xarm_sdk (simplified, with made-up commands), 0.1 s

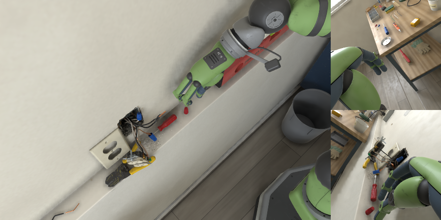R 276 -610 74, 21 -16 -96, 95 -18 24, 21, tips 15 23 147, 23 60 144, 6 59 144. L 518 -53 126, 0 0 -100, -100 0 0, 118, tips 15 27 141, 23 -110 144, 6 -110 144. Camera 528 -375 688, -25 -37 -89, -75 66 -6
right.set_servo_cartesian([275.6, -610.3, 73.7, 166.1, 6.8, 77.8])
right.set_gripper_position(154)
right.move_thumb(15.1, 22.8, 146.6)
right.move_index(23.2, 59.7, 143.7)
right.move_middle(6.0, 58.9, 143.8)
left.set_servo_cartesian([518.2, -53.4, 125.8, 179.9, 0.1, -90.0])
left.set_gripper_position(850)
left.move_thumb(15.1, 27.5, 140.9)
left.move_index(23.1, -110.2, 143.8)
left.move_middle(6.1, -110.3, 143.7)

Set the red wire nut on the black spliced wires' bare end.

right.set_servo_cartesian([283.8, -612.7, 59.8, 166.3, 7.2, 78.4])
right.set_gripper_position(155)
right.move_thumb(15.4, 22.4, 147.1)
right.move_index(23.2, 59.9, 143.8)
right.move_middle(6.0, 59.0, 143.9)
left.set_servo_cartesian([518.2, -53.4, 125.8, 179.9, 0.0, -90.0])
